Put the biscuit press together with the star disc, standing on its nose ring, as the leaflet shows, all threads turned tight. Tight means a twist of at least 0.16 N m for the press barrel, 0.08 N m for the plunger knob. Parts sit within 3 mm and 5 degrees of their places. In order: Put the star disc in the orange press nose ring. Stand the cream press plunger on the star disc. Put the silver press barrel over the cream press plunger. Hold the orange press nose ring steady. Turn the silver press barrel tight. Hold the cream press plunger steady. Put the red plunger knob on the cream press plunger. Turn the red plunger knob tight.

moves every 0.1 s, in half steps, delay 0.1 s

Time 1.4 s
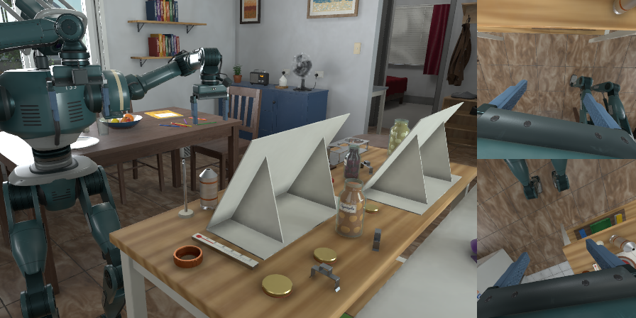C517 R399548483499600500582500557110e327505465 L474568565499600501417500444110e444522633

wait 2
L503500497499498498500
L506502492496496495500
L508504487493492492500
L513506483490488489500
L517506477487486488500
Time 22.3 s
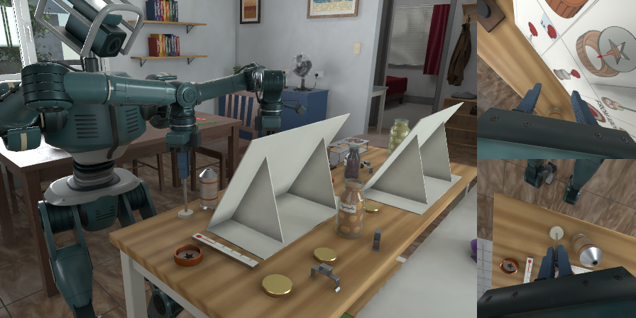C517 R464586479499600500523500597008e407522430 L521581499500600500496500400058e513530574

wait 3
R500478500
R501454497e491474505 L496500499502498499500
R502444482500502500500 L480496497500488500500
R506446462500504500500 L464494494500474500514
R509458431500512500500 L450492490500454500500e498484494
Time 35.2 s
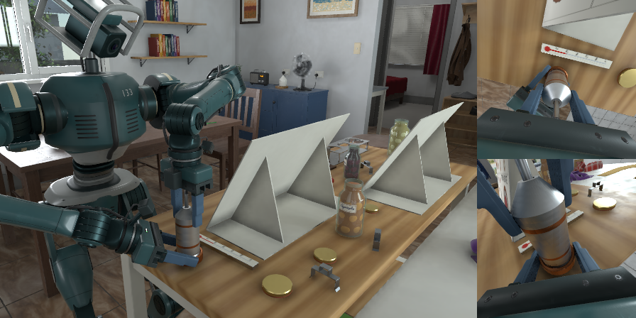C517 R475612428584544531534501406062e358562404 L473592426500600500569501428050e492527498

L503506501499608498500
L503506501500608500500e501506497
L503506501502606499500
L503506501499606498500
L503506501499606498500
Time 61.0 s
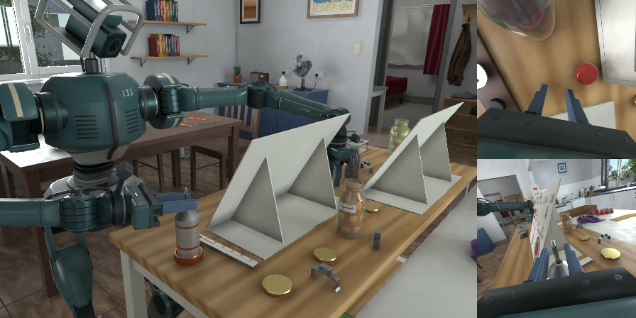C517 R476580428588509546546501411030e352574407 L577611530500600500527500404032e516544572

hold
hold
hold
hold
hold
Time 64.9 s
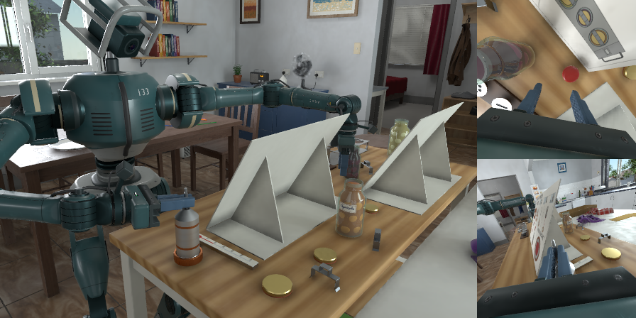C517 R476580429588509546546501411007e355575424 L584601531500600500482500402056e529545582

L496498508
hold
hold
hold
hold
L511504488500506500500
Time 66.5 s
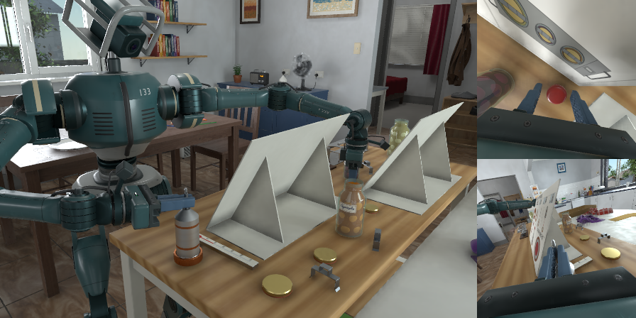C517 R476580428589509545546501411007e355575425 L591611524500600501464501407056e534546572

L501500502500500500460
L501500502500500500460
L500500500500500500460
L500500500500500500460
L500500500500500500464
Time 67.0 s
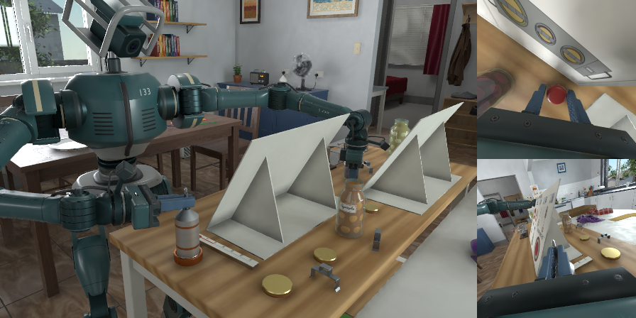C517 R476580428589509545546501411007e355575425 L591612524500600501464501407036e534546572

hold
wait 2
L500480500
L498460501500498500500
L495452504500488500500
L491450512500472500500
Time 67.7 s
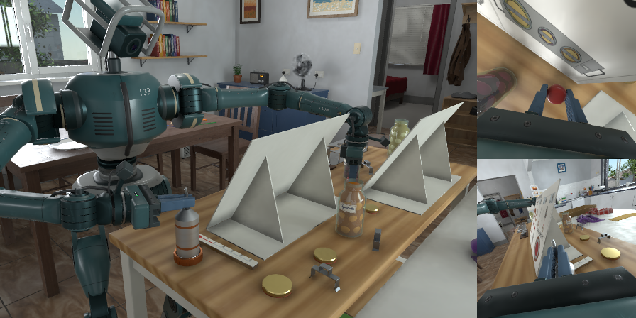C517 R476580428589509545546501411007e355575425 L591607524500600500464501407034e534545573

L485448518500454500500
L478446523500440500500
L471442525500430500500
L466440523500426500500
L459440517498426501500
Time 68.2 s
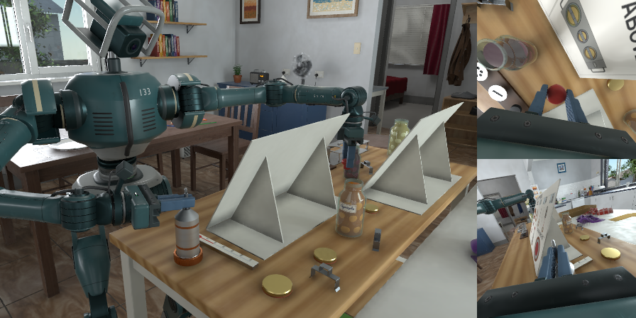C517 R476580428589509545546501411007e355575425 L586593529501600501509501400034e531544581

L452442513498426501500
L443442506501424502500
L437444495501424502500
L432448482500426500500
L428452470498428501500
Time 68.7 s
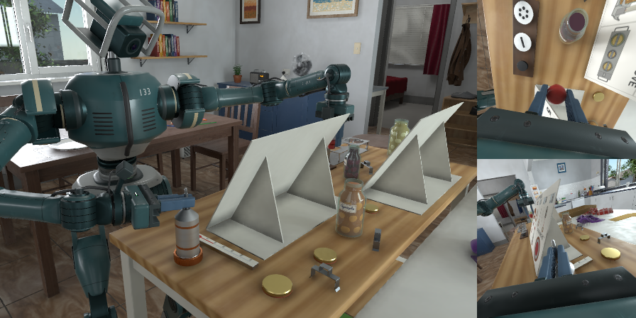C517 R476580429589509545546501411007e355575425 L574578532501600501566500425034e528545588

L425460455499430503500
L424466442499432503500
L427474431501434502500
L428480424500436500500e514470455
L430484421498438501500e513466453
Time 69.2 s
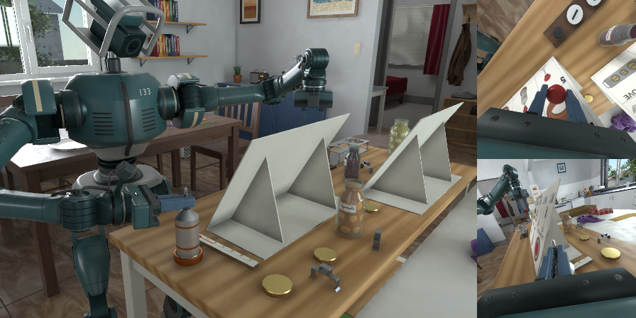C517 R476580429589509545546501411007e355575425 L552566519501600501599499487034e530542583

L431484420498438501500e512464445
L431488420498440501500
L431488418498440501500
L431490420498442501500
L433492420498442501500
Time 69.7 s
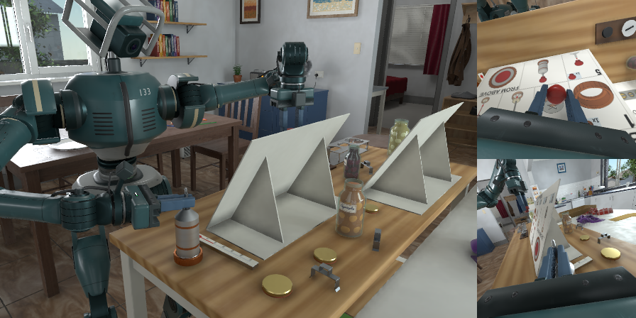C517 R476580428589509545546501411007e355575425 L534562497501600501590499543034e534533567

L433494418499442503500
L433494420499442503500e489462421
L431494420498442501500
L431494420497442499500
L431498420500442500500
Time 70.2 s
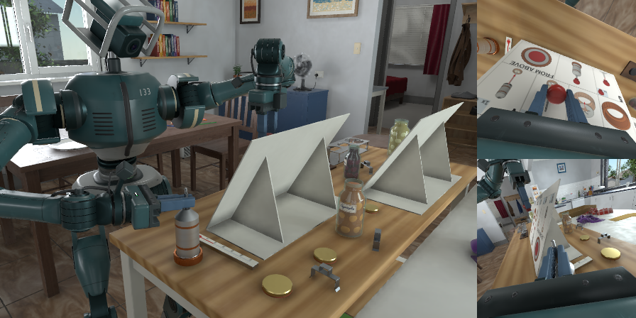C517 R476580428589509545546501411007e355575425 L515560476500600501555499583034e532524546

L431498420501442502500
L432498422498442501500
L430500423498440501500
L430502421498440501500e449476421
L431502420500440500500
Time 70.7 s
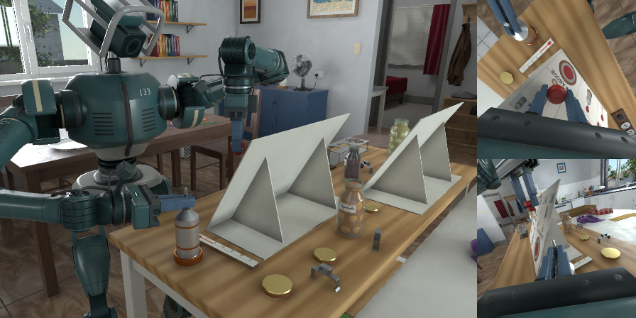C517 R476580428589509545546501411007e355575425 L497560454500600501503499600034e523517523

L432504422500440500500
L431508425498440501500
L436514427498442501500
L441516434500446500500
L454516448500456500500
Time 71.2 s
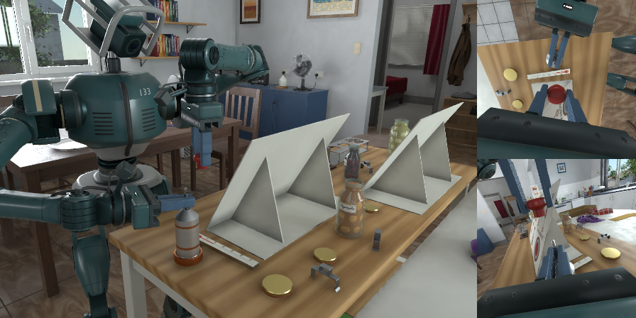C517 R476580428589509545546501411007e355575425 L479562433500600501449499586034e505514502

L470514464497468499500
L485508482497484499500
hold
hold
hold
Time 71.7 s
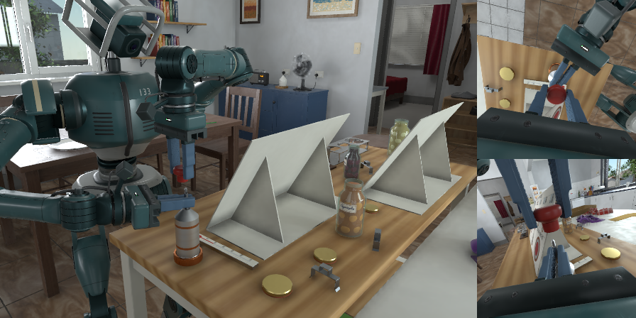C517 R476580428589509545546501411007e355575425 L471565424501600501430500571034e496516494

hold
L505504507500496500500
L508512512500492500500
L508516510501492502500
L504520505
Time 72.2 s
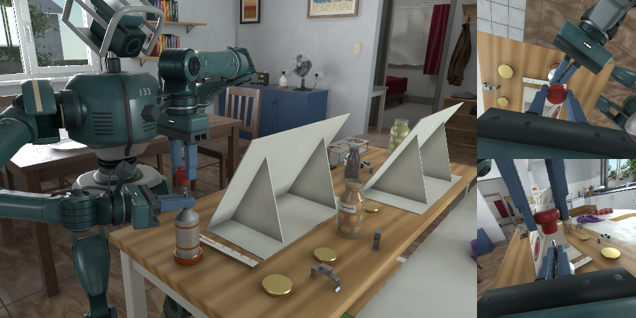C517 R476580428589509545546501411007e355575425 L472566426501600500427500568034e498516496

L501522502500498500500
L500522500
L500520500
L502518499500504500500
L502510499500524500500
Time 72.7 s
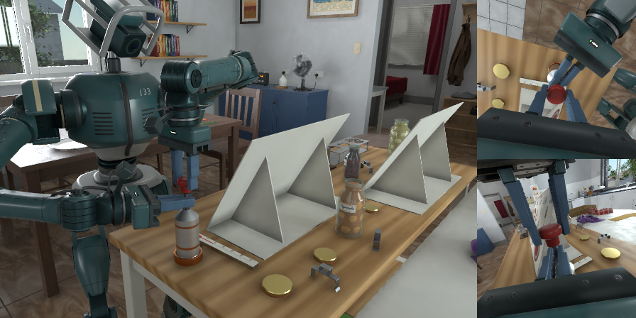C517 R476580428589509545545501411007e355575425 L472572426500600500426500568034e500518496

L503508501502550499500
L503508501502576499500
L503508501500596500500
L503508501502604499500
L503508501502606499500
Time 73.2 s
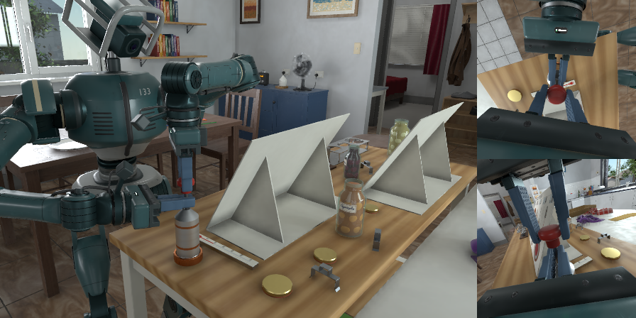C517 R476580429589509545545501411007e355574425 L472572427500600500480500598034e501520496

L503508501502606499500
L503508501502606499500
L504508501502606499500
L504508501502606499500
L504508501499606498500
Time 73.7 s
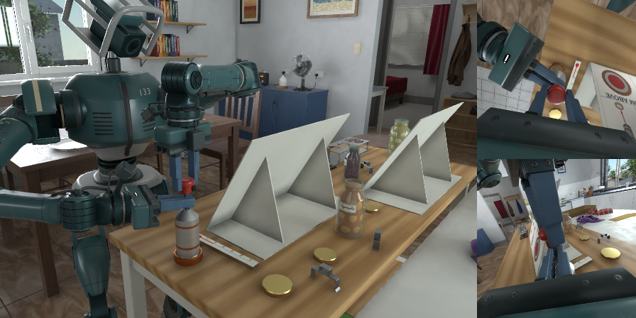C517 R476580428589509545545501411007e355575425 L472572427500600500571500570034e502524495

L504508501499606498500
L504508499501606497500
L504508499501608497500
L504508499499608498500
L504506499499606498500
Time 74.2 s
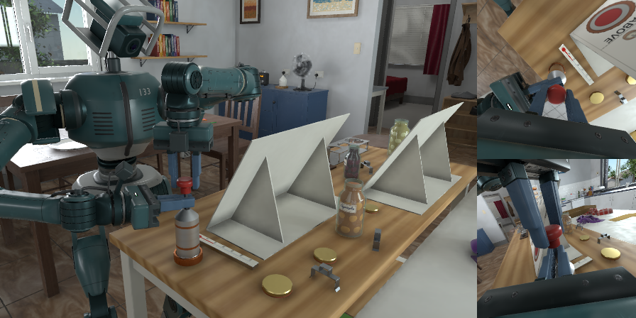C517 R476580428589509545545501411007e355575425 L472572427500600500598500479034e503526494

L504506499499606498500
L504506499499606498500
L504506499499606498500
L504506499499608498500
L504506499499606498500
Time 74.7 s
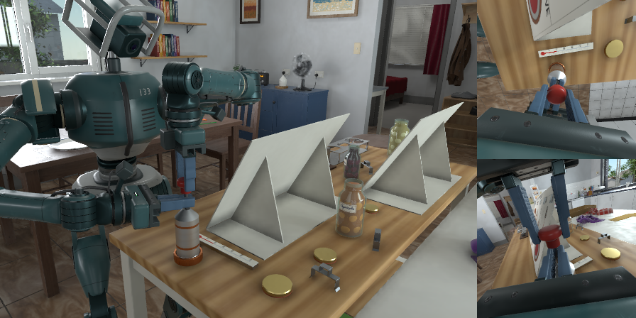C517 R476580429589509545546501411007e355575425 L473572427500600501536501407034e503529494

L502506499499604498500
L502506499500606500500
L501506497500606500500
L502506499500606500500
L502506499500608500500
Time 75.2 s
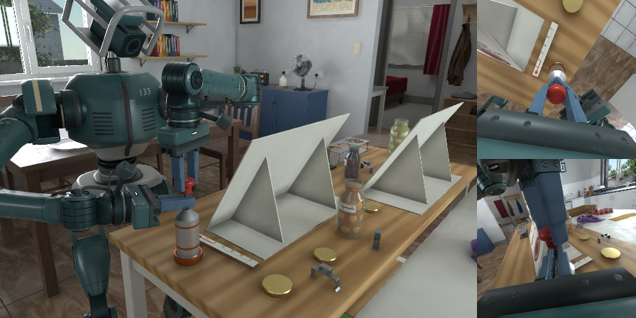C517 R476580429589509545546501411007e355574425 L473572426500600501443501418034e503531493

L502506499500606500500
L502506499500604500500
L500506500500592500500
L500506500500574500500
L503506501500542500500
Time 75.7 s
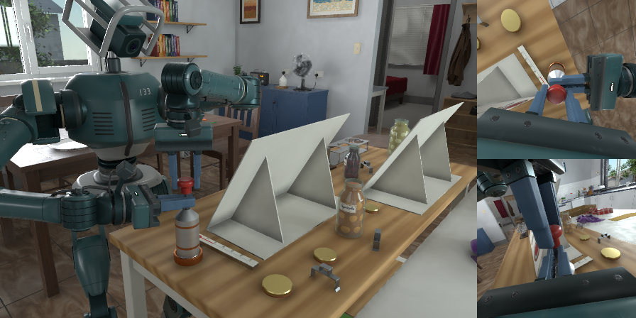C517 R476580429589509545545501411007e355574425 L473572426501600500400501495034e503532493

hold
hold
L502506499502502499512
hold
hold
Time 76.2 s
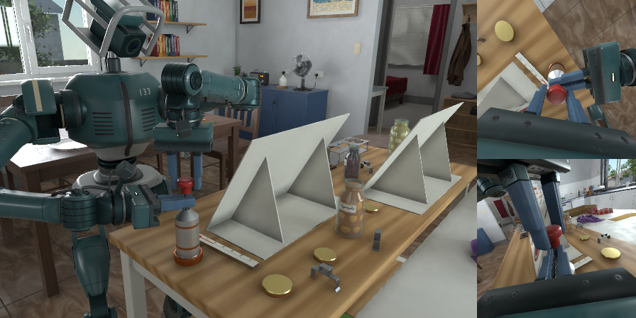C517 R476580429589509545546501411007e355574425 L473573426501600501400501508042e503532493

hold
L500500500500492500500
L500500500500454500500e502492506
L500498500500416500500
L500498500500398500500
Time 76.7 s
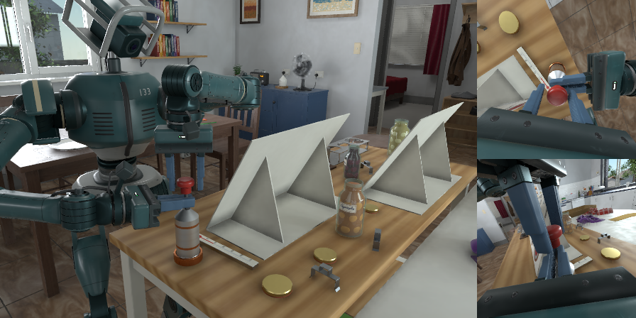C517 R476580428589509545546501411007e355575425 L473573426501600501401501485046e503532493

L498500501500392500500
L500500500500392500500
L500498500500394500500
L500498500500394500500
L500500500500394500500
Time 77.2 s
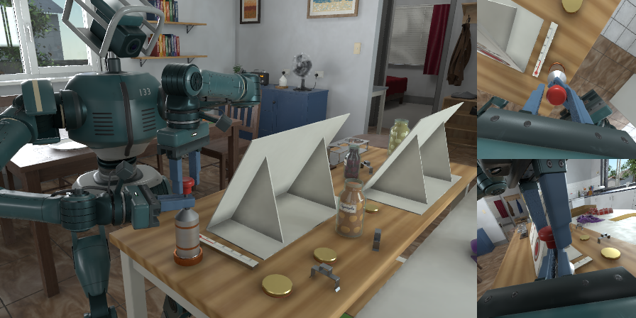C517 R476580428589509545546501411007e355575425 L473572426500600501459501409046e503530493

L500500500500394500500
L500500500500394500500
L500500500500394500500e499486504
L501500502500394500500
L500498500500394500500
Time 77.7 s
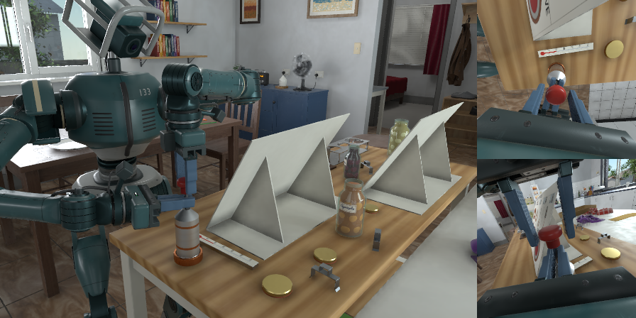C517 R476580428589509545546501411007e355575425 L473572426500600501555500417046e503528494

L500498500500392500500
L500500500500392500500
L500500500500394500500
L500498500500394500500
L500498500500392500500
